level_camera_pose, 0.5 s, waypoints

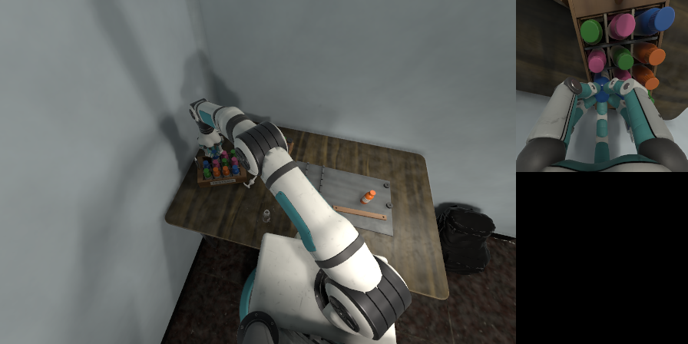R -207 796 594, 0 100 0, -80 0 -60, 17, tips 0 -18 146, 17 -6 146, 10 13 146, -9 13 146, -16 -5 146. Base. Camera 923, 0 86 52, 100 0 0
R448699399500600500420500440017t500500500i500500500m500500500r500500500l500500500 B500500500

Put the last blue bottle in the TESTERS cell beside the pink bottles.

R448704399500600500420500440014
